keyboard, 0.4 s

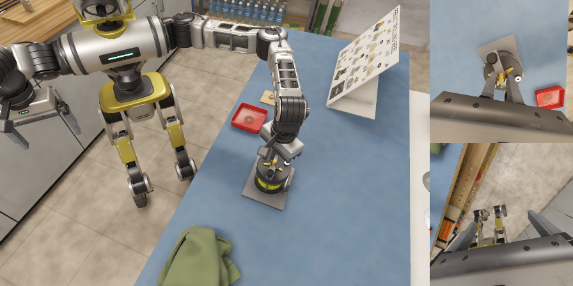R -408 485 397, 0 100 0, -93 0 -36, 110. L 163 639 420, 0 100 0, -56 0 83, 23. Base. Camera 793, -2 79 61, 100 2 0

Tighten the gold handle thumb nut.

L> f1 q48
